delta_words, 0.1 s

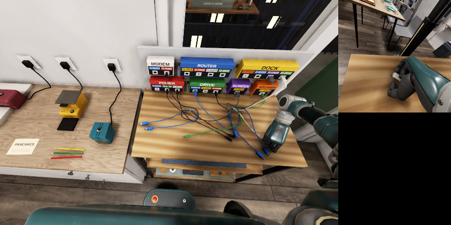R 512 666 230, 19 97 -14, -58 -1 -81, 16, tips 18 25 107, 17 69 108, 6 44 74, -10 40 66, -21 39 60. Base. Head 3 57. Camera 665, 0 84 54, 100 0 0

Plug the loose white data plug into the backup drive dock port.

R right 1 tipaway 0 close 1t500500500m500500500r500500500l500500500 B500500500 E499500
